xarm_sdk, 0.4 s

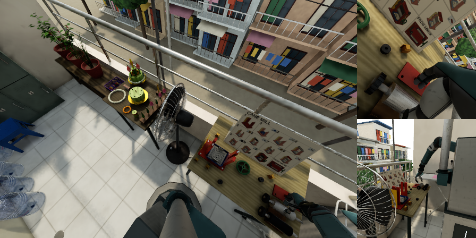R 442 493 86, 16 -33 -93, 16 94 -31, 61, tips 15 9 124, 21 85 125, 4 85 125. Base. Head 125 61. Camera -97 227 895, -28 40 -87, 82 57 0
arm.set_servo_cartesian([441.7, 493.4, 86.3, -161.6, 11.7, 173.9])
arm.set_gripper_position(544)
arm.move_thumb(15.4, 8.7, 124.4)
arm.move_index(21.0, 85.2, 125.3)
arm.move_middle(4.2, 85.0, 125.3)
base.move(0.0, 0.0, 0.0)
head.move(125.0, 61.0)

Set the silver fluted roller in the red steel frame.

arm.set_servo_cartesian([455.3, 496.6, 71.4, -161.7, 11.8, 173.6])
arm.set_gripper_position(545)
arm.move_thumb(15.4, 9.1, 124.4)
arm.move_index(21.3, 84.7, 125.3)
arm.move_middle(4.2, 84.5, 125.3)
base.move(-0.1, 0.0, 0.0)
head.move(124.9, 60.9)
